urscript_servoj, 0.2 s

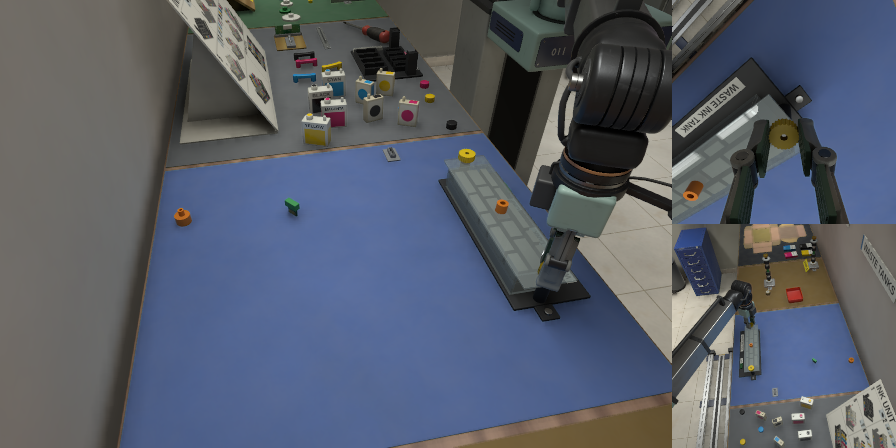R joints 31 94 183 183 0 -94 -85, 759 -422 63, 0 0 -100, 81 -58 0, 25. Torso joints 567. Base. Camera 1093 -734 480, -74 11 -66, 17 98 -2
servoj([0.5366, 1.6384, 0.183, 0.183, -0.0007, -1.6401, -1.4882])
rq_move(188)
set_torso([0.567])
set_base([0.000, 0.000, 0.0000])

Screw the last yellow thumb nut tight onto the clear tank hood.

servoj([0.5369, 1.6384, 0.183, 0.183, 0.0005, -1.6401, -0.8339])
rq_move(194)
